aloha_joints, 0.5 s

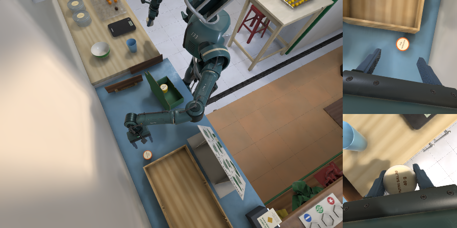R joints 100 104 -104 133 69 -70 42, 350 -421 200, 40 -8 -91, -17 -99 1, 58. L joints 96 61 -101 68 76 -93 110, 499 546 209, -9 34 -94, 97 22 -1, 82. Torso joints 489. Base. Camera 375 763 1129, -6 -37 -93, -98 18 0
[1.667, 1.062, -1.760, 1.185, 1.322, -1.623, 1.914, 0.74, 1.748, 1.820, -1.819, 2.322, 1.204, -1.223, 0.729, 0.52, 0.489, 0.000, 0.000, 0.000]

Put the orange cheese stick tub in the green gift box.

[1.418, 0.978, -1.779, 0.925, 1.345, -1.332, 1.826, 0.74, 1.747, 1.820, -1.819, 2.322, 1.204, -1.223, 0.729, 0.47, 0.489, 0.000, 0.000, 0.000]
